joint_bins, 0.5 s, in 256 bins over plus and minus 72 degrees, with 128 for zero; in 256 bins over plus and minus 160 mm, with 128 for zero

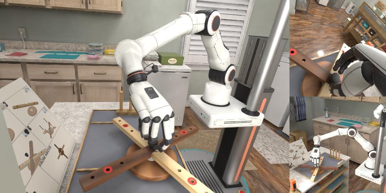R joints -29 39 72 13 87 -130, 545 425 100, 2 0 -100, -52 86 -1, 40, tips 21 36 177, 33 97 178, 9 97 178, -14 57 93, -30 55 85. Torso joints 483. Camera 672 878 448, -17 -91 -39, -98 16 6

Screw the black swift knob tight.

126 141 106 108 159 97 75 128 128 128 128 128 128 128 128 128 128 128 128 128 128 128 128
